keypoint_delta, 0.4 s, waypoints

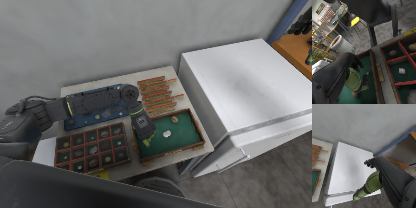R 344 215 316, 0 100 0, 20 0 98, 96, tips 15 -12 123, 21 106 124, 4 106 125, -13 107 122, -28 104 102. L -56 626 237, 1 100 -2, -53 3 85, 12, tips 17 -27 106, 17 -65 107, 6 -43 71, -10 -40 62, -21 -40 56. Base. Head 12 56. Camera 658, 0 83 56, 100 0 0

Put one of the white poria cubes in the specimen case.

R500500500500500499500500499 L468473528498500491505500509t501499500i500499500m500500504r500500504l501501503 B500500500
